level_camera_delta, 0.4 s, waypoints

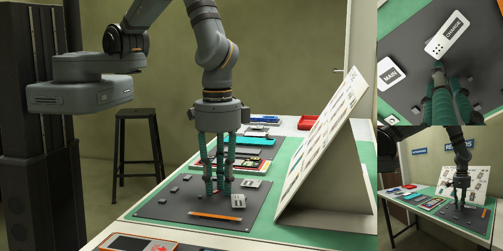R 59 343 888, 0 100 -1, -19 -1 -98, 31. Base. Camera 358, -1 22 98, 100 3 0

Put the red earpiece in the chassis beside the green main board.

R500500500501499500490
